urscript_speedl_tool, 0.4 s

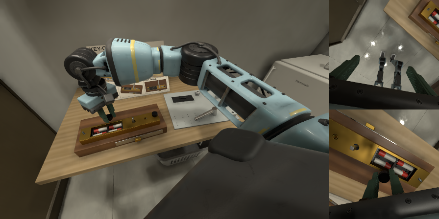R -217 340 319, 1 100 0, -49 0 -87, 24. L -292 167 22, 0 100 0, 76 0 65, 110. Base. Head -40 43. Camera 451, 0 69 73, 100 0 0

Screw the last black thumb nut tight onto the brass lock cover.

speedl(in_tool([-0.104, 0.168, 0.001, -0.01, 0.00, -0.75]), a=5) # right
rq_move(255) # right
speedl(in_tool([0.000, 0.000, 0.000, 0.00, 0.00, 0.00]), a=5) # left
rq_move(0) # left
set_base([0.000, 0.000, 0.000])
set_head([0.00, 0.00])
